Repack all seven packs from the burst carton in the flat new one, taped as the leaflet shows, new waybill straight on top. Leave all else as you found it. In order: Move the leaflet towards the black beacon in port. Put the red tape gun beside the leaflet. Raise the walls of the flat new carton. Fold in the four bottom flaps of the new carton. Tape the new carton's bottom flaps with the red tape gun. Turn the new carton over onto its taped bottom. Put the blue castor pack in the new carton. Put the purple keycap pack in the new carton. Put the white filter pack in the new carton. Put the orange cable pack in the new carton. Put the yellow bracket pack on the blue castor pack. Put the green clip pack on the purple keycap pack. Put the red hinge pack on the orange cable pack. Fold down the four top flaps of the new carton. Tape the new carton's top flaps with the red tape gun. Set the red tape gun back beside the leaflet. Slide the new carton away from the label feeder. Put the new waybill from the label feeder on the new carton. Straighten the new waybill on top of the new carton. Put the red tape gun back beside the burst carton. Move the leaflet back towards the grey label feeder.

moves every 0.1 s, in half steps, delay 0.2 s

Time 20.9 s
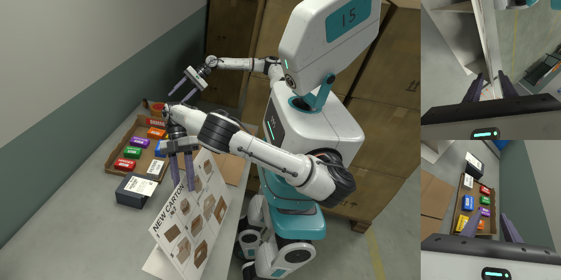C539 R471668530436557448425439526055e588625559 L496671392521573435581450470045e515595374

hold
L500500500498500499494
hold
L500500500500500500494
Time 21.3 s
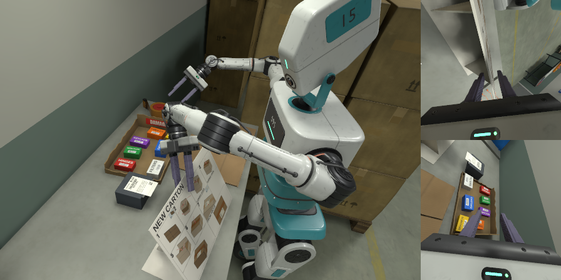C539 R471668530436557448425439526055e588625559 L496671392521574436581450470033e515594374

hold
L499500502500500500494
hold
L500500500500500500494
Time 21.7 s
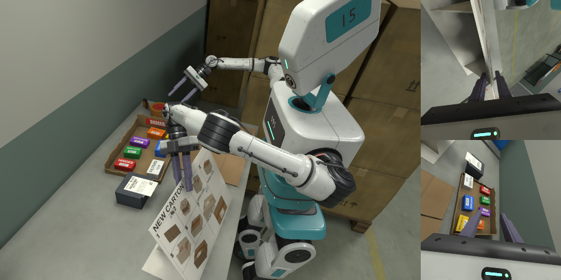C539 R471668530436557448425439526055e588625559 L496671392521573435581450470021e515595374

hold
L500500500500500500495
L500500500
L500500500500500500497
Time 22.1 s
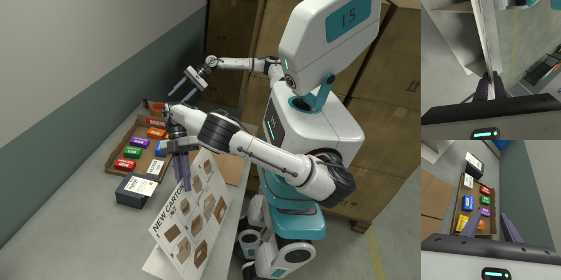C539 R471668530436557448425439526055e588625559 L496671392521573435581450470009e515595374

hold
L500500500500500500497
hold
hold
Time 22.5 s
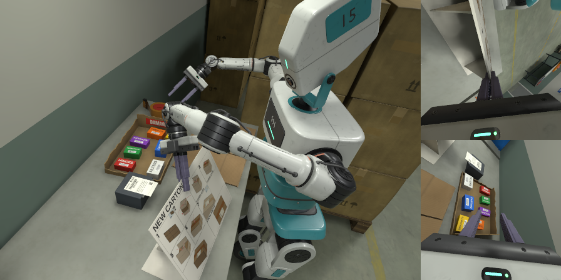C539 R471668530436557448425439526055e588625559 L496671392521573435581450470003e515595374

L500492500501500498504
L500484500
L500470500
L500466500
L500476500
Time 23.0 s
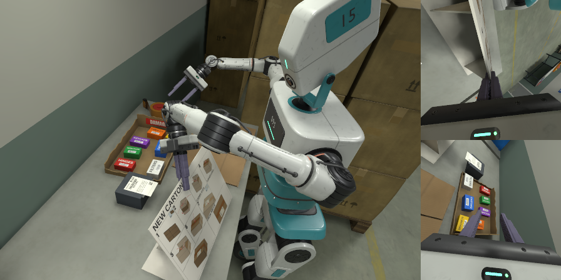C539 R471668530436557448425439526055e588625559 L496670392521574436581450470003e515594373

L500490500
hold
hold
hold
